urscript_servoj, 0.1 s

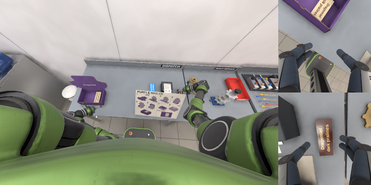R joints 33 25 55 38 -95 52, 561 -431 76, 18 0 -98, -1 -100 0, 77, tips 0 -48 145, 12 47 147, -12 46 147. L joints 68 -18 111 57 -108 60, 306 400 146, 40 -4 -91, 50 -83 26, 63, tips 0 41 146, 12 -39 147, -12 -40 147. Torso joints 777. Base. Camera 95 3 962, 44 3 -90, 7 -100 0
servoj([0.5683, 0.4304, 0.9622, 0.6710, -1.6597, 0.9163]) # right
rq_move(99) # right
set_thumb([0.000, -0.048, 0.145]) # right
set_index([0.012, 0.047, 0.147]) # right
set_middle([-0.012, 0.046, 0.147]) # right
servoj([1.1901, -0.3089, 1.9372, 0.9964, -1.8932, 1.0502]) # left
rq_move(127) # left
set_thumb([0.000, 0.041, 0.146]) # left
set_index([0.012, -0.039, 0.147]) # left
set_middle([-0.012, -0.040, 0.147]) # left
set_torso([0.777])
set_base([0.000, 0.000, 0.0000])

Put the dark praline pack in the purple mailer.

servoj([0.5682, 0.4357, 0.9357, 0.6676, -1.6426, 0.9042]) # right
rq_move(98) # right
set_middle([-0.012, 0.047, 0.147]) # right
rq_move(126) # left
set_index([0.012, -0.040, 0.147]) # left
set_base([0.000, 0.000, -0.0001])
